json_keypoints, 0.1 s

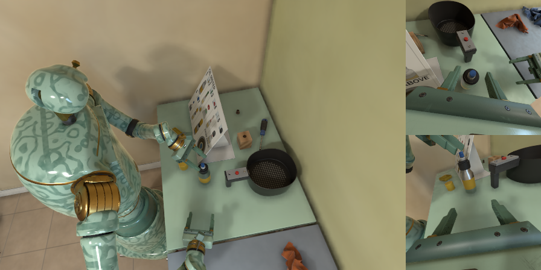R 322 -301 77, 50 81 -31, 85 -53 1, 80. L 410 -119 174, 47 -55 -69, -76 -65 0, 57. Base. Camera 276 -597 1071, 19 55 -82, 90 -42 -8
{"right": {"points": [261.7, -397.7, 115.1, 279.5, -274.6, 77.1, 364.7, -327.4, 77.9]}, "left": {"points": [353.5, -52.5, 256.7, 381.2, -143.9, 174.6, 439.3, -93.9, 174.3]}, "base": [0.0, 0.0, 0.000]}

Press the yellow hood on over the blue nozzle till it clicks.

{"right": {"points": [261.4, -397.3, 115.3, 279.1, -274.2, 77.2, 364.3, -327.1, 78.0]}, "left": {"points": [343.8, -29.9, 253.7, 361.8, -123.2, 168.3, 430.6, -68.9, 168.5]}}
